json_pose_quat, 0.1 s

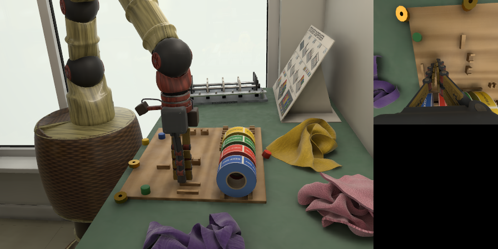R 473 -389 34, 0 0 -100, -8 100 0, 1. Camera 690 -1101 450, -25 90 -36, 97 24 -7
{"arm": {"position": [0.473, -0.389, 0.034], "rotation": [0.000, 0.039, -0.999, 0.000], "gripper": 0.001}}

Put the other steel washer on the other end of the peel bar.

{"arm": {"position": [0.473, -0.390, 0.033], "gripper": 0.000}}
